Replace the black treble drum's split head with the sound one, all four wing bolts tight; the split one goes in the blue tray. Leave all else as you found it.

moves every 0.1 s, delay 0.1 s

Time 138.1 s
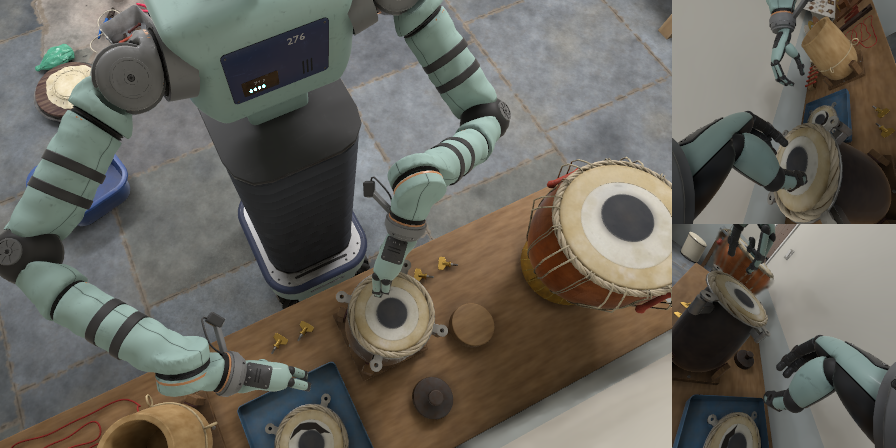C569 R481708260525597496595474484030t512518605i518561605m503560605e386663302 L523699301501599488529511595025t512487605i513435605m505463562e572690380

L507512494506473525500
L506512495506474523500
L505513497504480517500
L503512499502488510500
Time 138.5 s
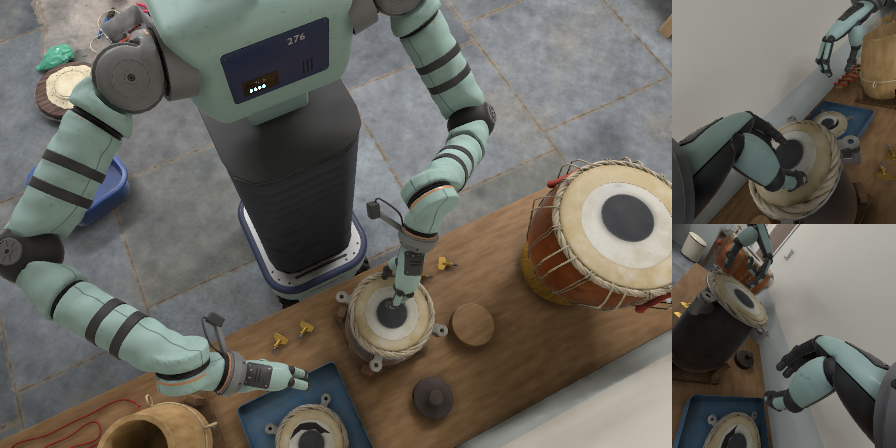C569 R481708260525597496595474484030t512518605i518561605m503560605e386663302 L525705298467594491484504599025t512487605i513435605m505463562e568698384

L501510500501495504500
L500508501
L500504501
L500502501499500500500
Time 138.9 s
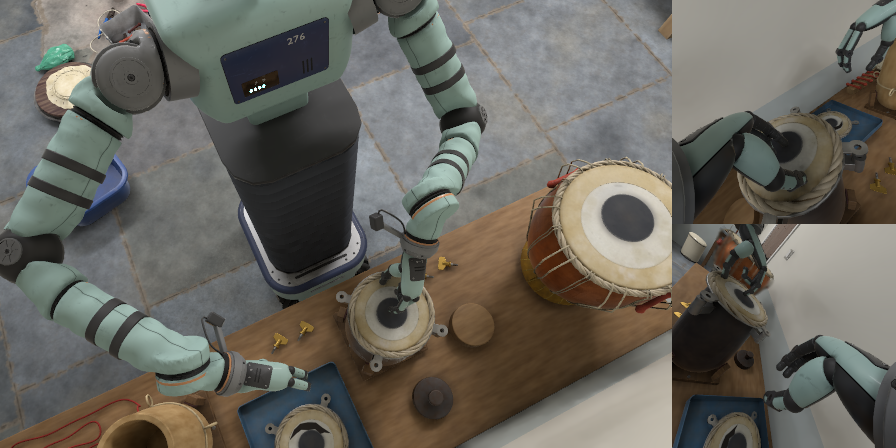C569 R481708260525597496595474484030t512518605i518561605m503560605e386663302 L525710297459591489473499596025t513487605i513435605m505463562e566702386

L500501502
hold
L500499503
L500499504
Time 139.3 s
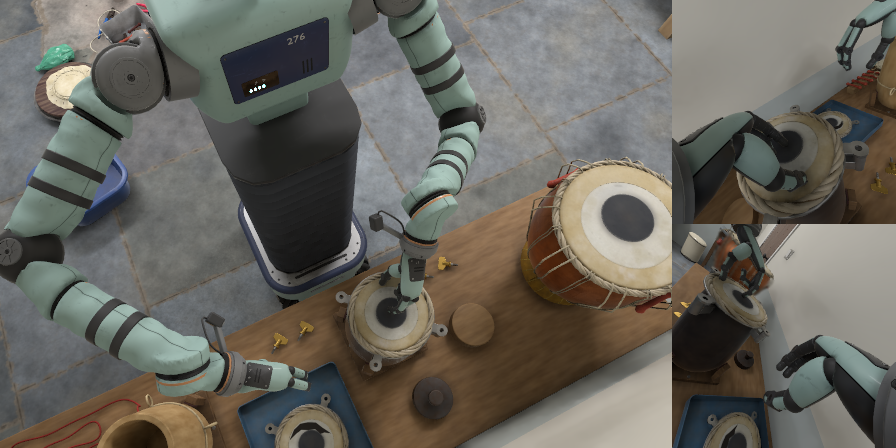C569 R481708260525597496595474484030t512518605i518561605m503560605e387663302 L525712297459591488473500596025t513487605i513435605m505463562e565702387

hold
L500499503
hold
hold
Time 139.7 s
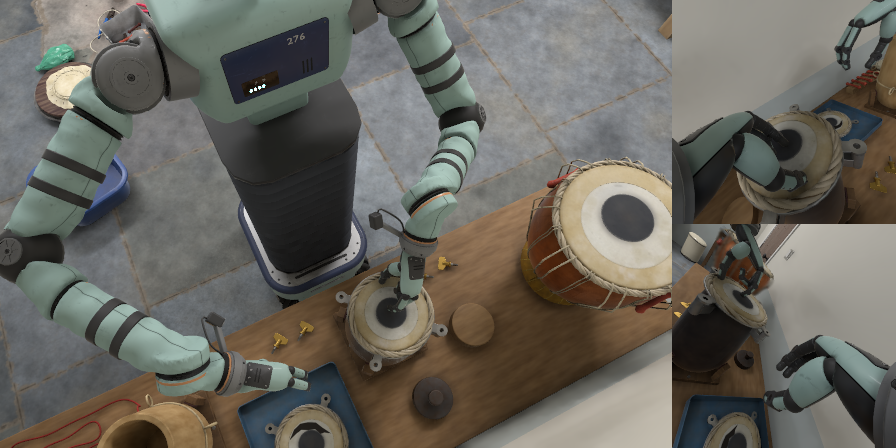C569 R481708260525597496595474484030t512518605i518561605m503560605e387663302 L525712298459591488473500596025t513487605i513435605m505463562e566703388

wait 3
Rt501498501i500503501m500498499
Rt500490501i498511501m500488492
Rt500481500i497520500m501478476
Rt500476499i496523498m502480466
Rt501480498i497517497m501489469
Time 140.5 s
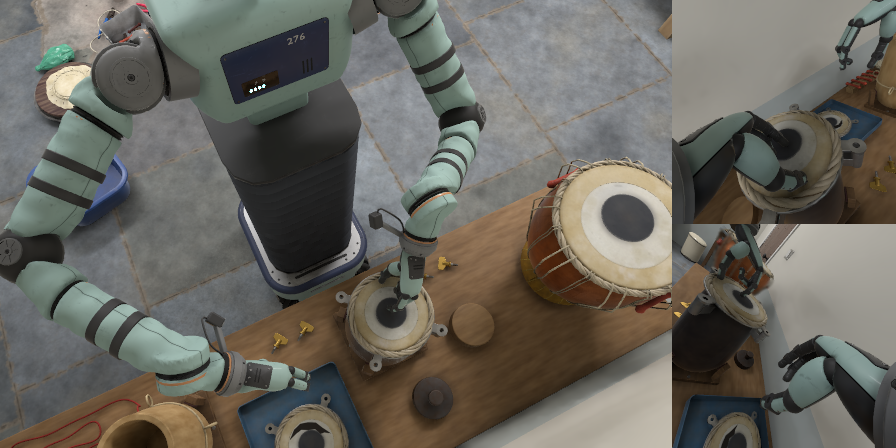C569 R481708260525597496595474484038t512509606i516572607m504547595e387663302 L525712298459591488473500596025t513487605i513435605m505463562e566703388

Rt500489498m501499483
Rt500496499m500500492
hold
Rt500501500i500498500
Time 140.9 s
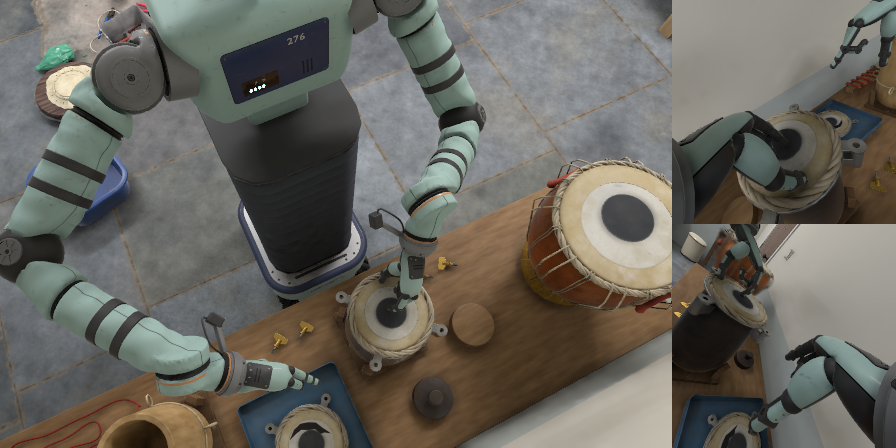C569 R481708260525597496595474484059t513490603i513587605m505537564e387663302 L525712298459591488473500596025t513487605i513435605m505463562e566703388

R499498504500500501500t500507501i500493501 L500495502
R497498508500500502500t500512501i500488500 L501491504
R495501512499501504500t500514500 L503488510500500499500
R493504515498501506500t500512500i500495498 L505485516500500498500
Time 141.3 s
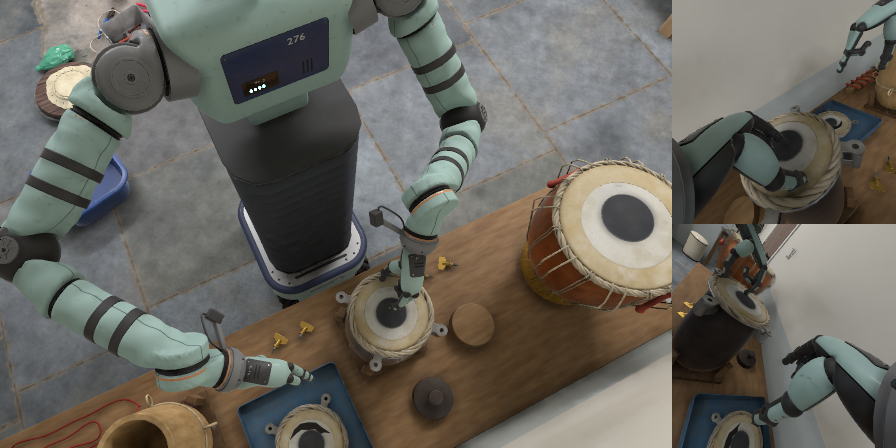C569 R480708262523597496596476484044t513499605i513575607m505537563e386662303 L525710299459591488473500596025t513487605i513435605m505463562e566702388

R493509517497502507500t500512500i500494499 L509486526500500495500e510500512
R492515519497503508500t500506500 L513489537499500492500
R491522520497503510500t500505500i500494500 L517495546499500490500
R491528518496503511500t500502500m500500499 L520502552500501487500
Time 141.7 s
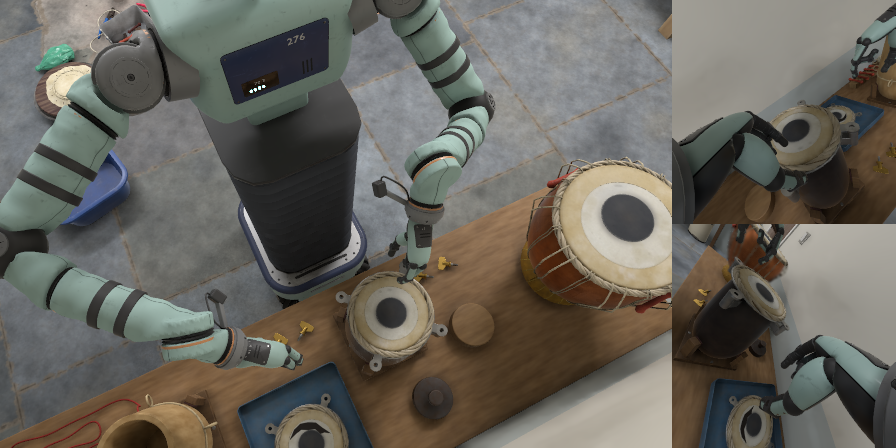C569 R476714269512599491597487481029t513511604i513569605m505537563e382659304 L530705312468594487473504596025t513487605i513435605m505463562e571702394

R492534516495504510500t500499500i500499500 L522512547501502485500
R493538514494505509500t500501500i500498500 L524521538501503485500
R493539512493505508500t500509499i500490499m500500498 L526532526501504484500
R493539511493506507500t500502500i500498500m501500500 L528541514502505484500
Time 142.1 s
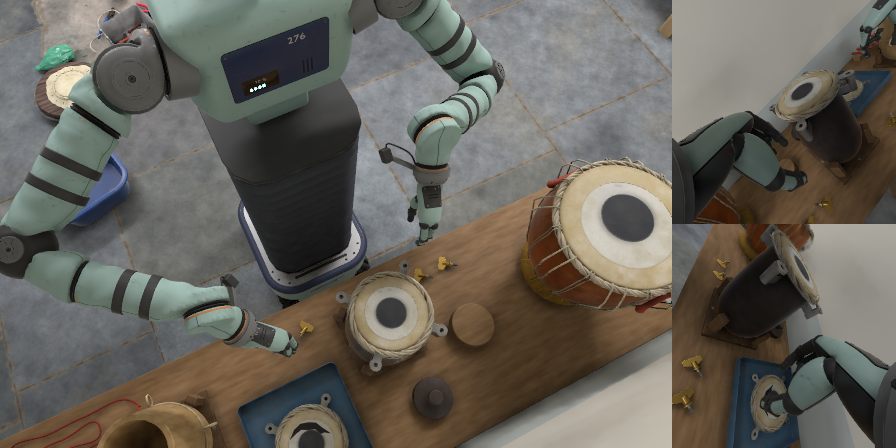C569 R472730276496598482597500475026t513512604i513565605m505537562e383665305 L541712331489599487478510597025t513487605i513435605m505463562e578702413

R494540511492506506500t500499500i500502500m500500501 L529547506502505484500
R494541510491506505500 L529551503502506483500
R494541509491507504500 L528553502503507483500
R495540508491508504500 L526554501503508483500
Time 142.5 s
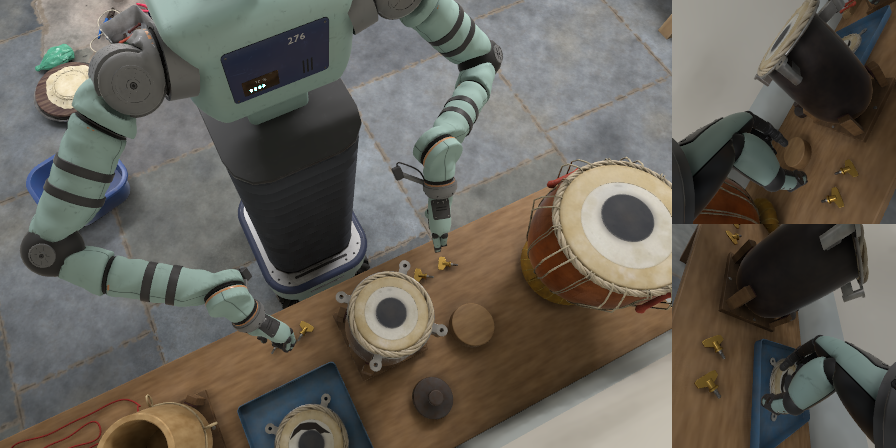C569 R469749279486595472594504466025t513514604i513565605m505537562e385680309 L555734333514599491489511599025t513487605i513435605m505463562e579702426

R496538508491507503500 L524555501503510483500
R496536508491507502500 L521556501504510483500
R496530506492506501500 L517552501504510485500e496505492
R497524505493504501500 L513545501504509487500e496504490
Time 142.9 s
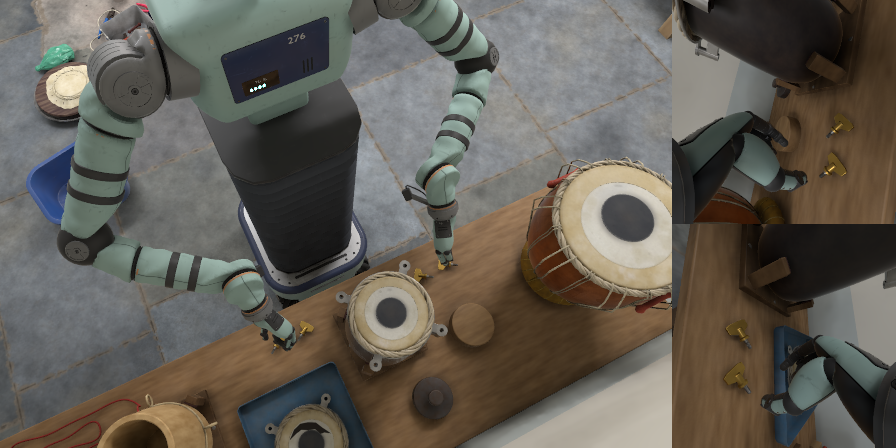C569 R468764282479591463590503456025t513513604i513565605m505537562e388696319 L565756333535594493504506600025t513487605i513435605m505463562e577704428

R498517504495503501500 L509532500503507490500
R498511503496502500500 L506520500501505494500
R499505502 L502510501500503497500
L500502501
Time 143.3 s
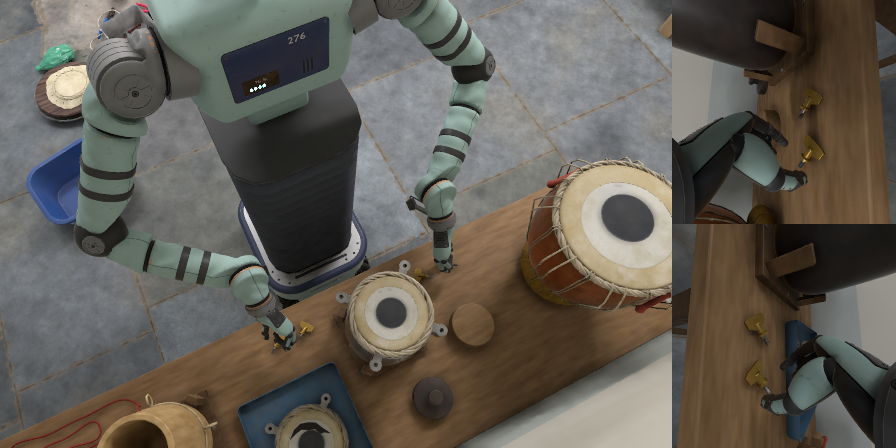C569 R467773283476587457587500452025t513513604i513565605m505537562e390703325 L570773333548587492516500599025t513487605i513435605m505463562e576705424

hold
R499499500
R499499500500501500500
hold
L500498500
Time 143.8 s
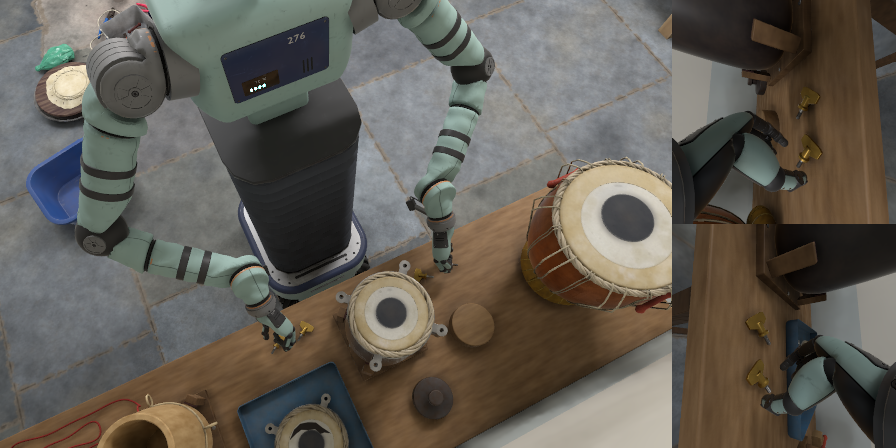C569 R466773283476587457587500451025t513513604i513565605m505537562e390704325 L570773333548587492517500599025t513487605i513435605m505463562e575706424

L499499499
hold
hold
R500502501500499500500t500502500i500499500 L500502500500499500500t500497500i500501500
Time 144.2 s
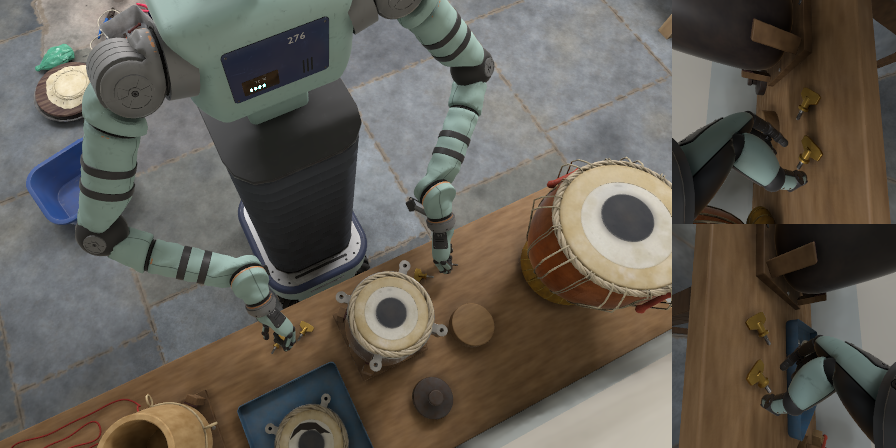C569 R466773283476587457587500451025t513513604i513565605m505537562e390704326 L570773333548587492517500599025t513487605i513435605m505463562e575706424

R500507502500498500500t500505500i500496500 L499506500500498500500t500494500i500505500
R500510502 L499509500t500494500
R500510501500499500500t500505500i500496500 L499510500500499500500t500495500i500505500
R500508501t500504500i500496500 L499508501t500496500i500504500
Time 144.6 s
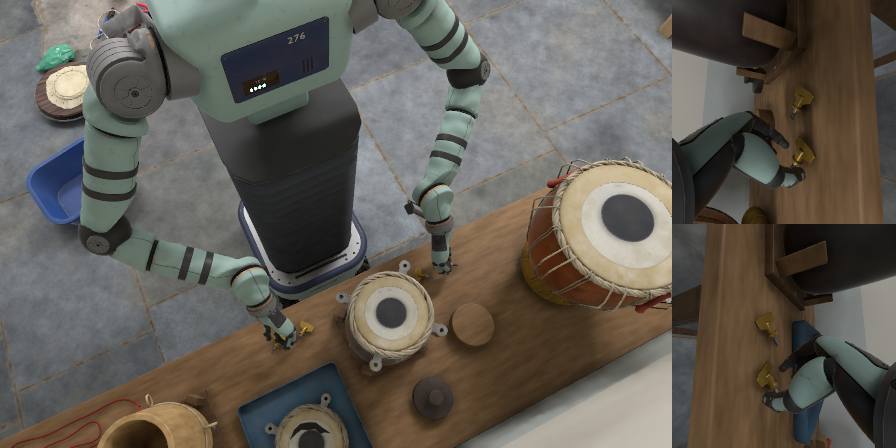C569 R467777284477587457588500452020t513517604i513562605m505537562e391705326 L570777333549587493515500599018t513482605i513439605m505463562e573707423

R500505501t500504500 L499505501t500496500i500504500
Rt500504500i500496500 Lt500496500i500505500
Rt500504500 L500500501t500495500i500505500
Rt501505500i500496500 Li500505500
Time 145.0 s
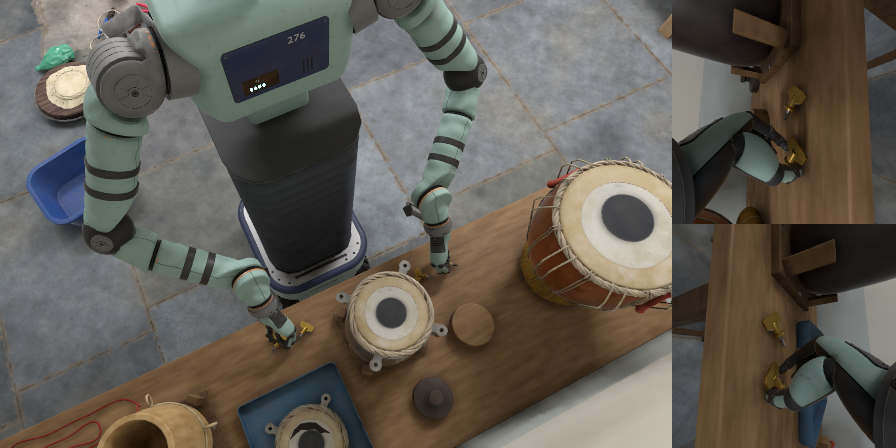C569 R467779284477587457588500453014t512521604i513559605m505537562e392706327 L570779333549587493514500599012t512478605i513444605m505463562e572709422

R499500500i500496500 Lt500495500i500505500
Rt501504500i500495500 Lt500495500i500506500
Rt501505500i500495500 Lt501495500i501507500
Rt501505500i501494500 Lt501494500i501507500
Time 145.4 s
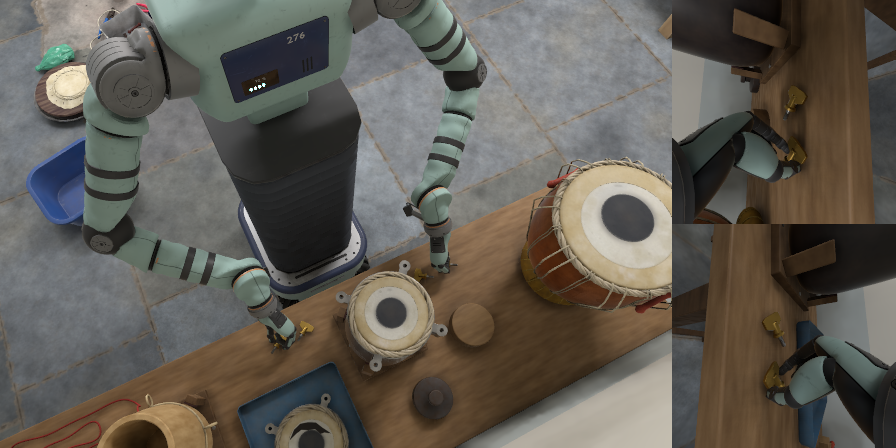C569 R467779284477587457588500453010t512524605i513557606m505537562e392706327 L570779332549587493514500599005t512473605i513447606m505463562e572709422

Rt501506500i501494500 Lt500495500i501509499
Rt501506500i501493500 Lt500497499i501507498
R499499500t501505500i501492500 L500499501t501493497i502510496m500500499
R498493500502502497500t500506500i501491499 L501493501499498503500t501489496i502514495m500500497
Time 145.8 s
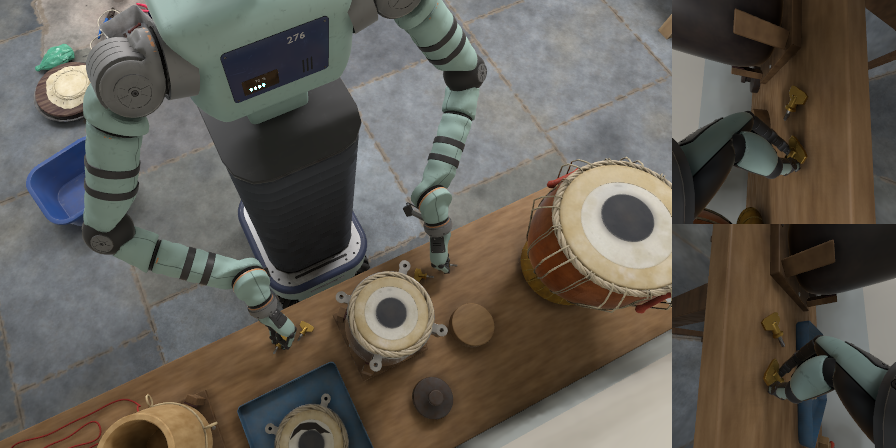C569 R467779284477587457588500453003t513530605i513554607m505537562e392706327 L570779332549587493514501599002t512471605i513450607m505463562e572709422

R499485499504504494500t500503499i501493498e491493496 L501484500497496507500t502487495i503514495
R504472497506506488500t500508497i501491497m500500499e488488492 L500471496494493512500t501490497i501509497m500500497
R508461494509508483500t501508497i501493498m500500497e486485492 L499461490491491517500t501494498i501506498m500500497
R513452490513510479500t501509497i501493498 L499453483489489522500t501493498i500507498
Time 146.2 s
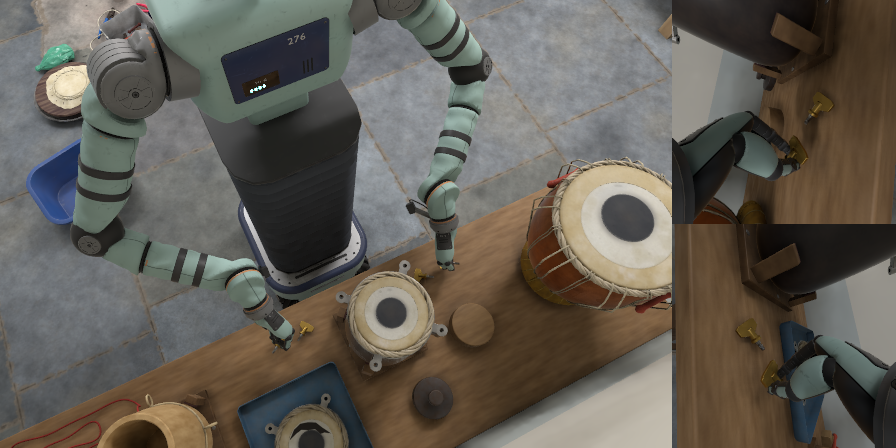C569 R468770283487593465584492446001t512530605i513550606m505537562e389703325 L570770331536593490505508599001t512471605i513451606m505463559e574707425

R518448486515512475500t501510497i501492497m500500497 L499448478488487526500t501491497i501509497m500500497
R522447484516512473500i502490497m500500497 L498447474488487528500t501489497e512489494
R524447484517512472500t501511496i502489496 L498447472487488530500t502488496i502511496m500500498e511490491
R524447484517512472500t502513495i502488496m500500497 L498447472487488530500t502487496i502512496m500500498e507493490
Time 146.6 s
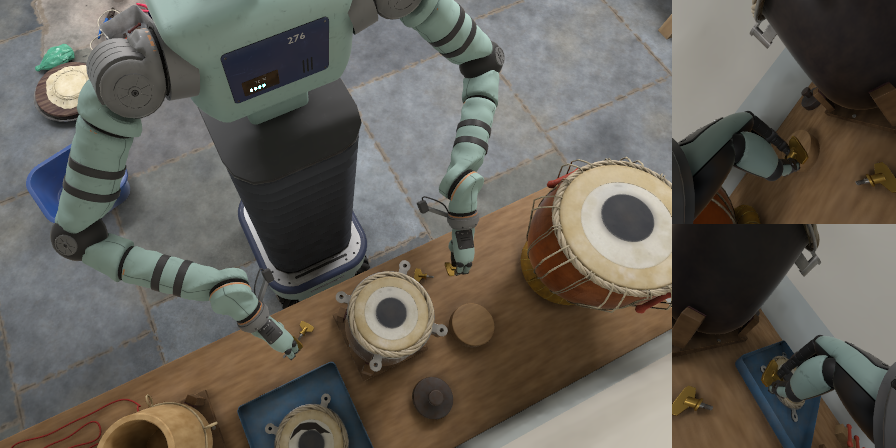C569 R478748277520597487566477429000t513531605i513550606m505537558e385696321 L568748320500597476479523595001t512471605i513451606m505463556e579702425

R523448484518511472500t502514495i502487495 L498447472488489530500m500500498
R523448484518511472500t502513496m500500498 L497448472487490531500
R524450485518511472500m500500498 L496450473487490531500m500499498
R527454487518511471500m500500498 L492454472488491532500
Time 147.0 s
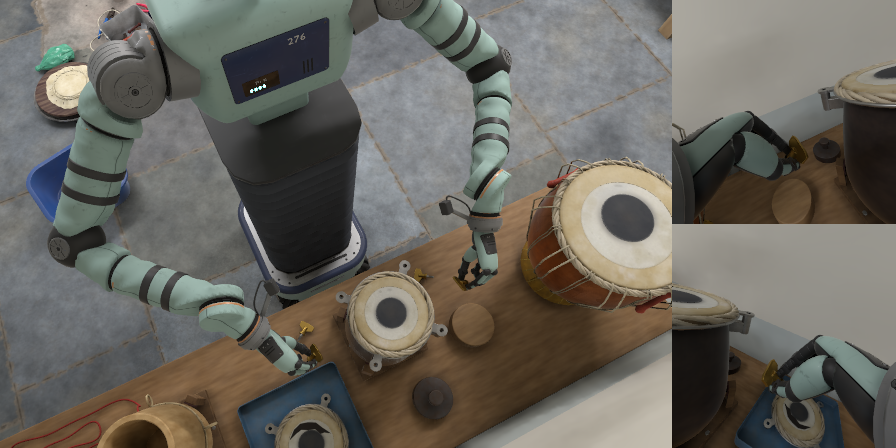C569 R489727271554584504545476414000t513531605i513550606m505537556e386693317 L566727308466584458455525586000t513470604i513451606m505463554e582699419

R531460490517511471500e524516502 L488460470488492532500
R536472494517510472500i502488496m500501498e534525509 L482471468488492531500
R539483499516509474500e543533517 L477483469488492528500
R535494502513508479500e542532520 L477494474490494523500
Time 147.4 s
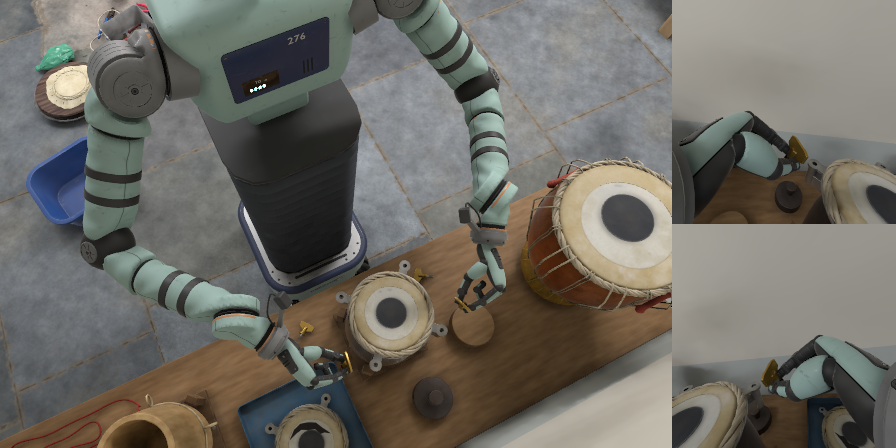C569 R506708266588546513519490402000t513531605i514550606m505538553e397699318 L559708291437546438434509574001t513470604i513451606m505462552e576704410

R528501504509507485500e536525520 L480501481493496517500
R518503504505505491500 L486503489496497510500
R508503504502502496500 L493503496498498504500t501490497i502511496
R502502503501501498500t502509497i501491497 L497502499t501493498i501507498
